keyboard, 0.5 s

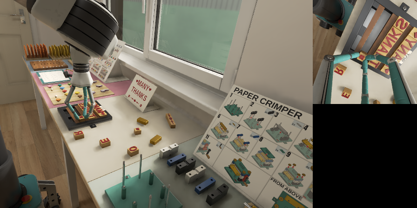R -275 457 755, -2 100 -2, 81 3 59, 15, tips 0 -25 200, 6 5 199, -7 5 200. Base. Camera 495, 4 44 90, 100 -9 0

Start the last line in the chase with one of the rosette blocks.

> d1 f4 s1 x8 thumb 0 -11 1 index 6 6 1 middle -5 6 1
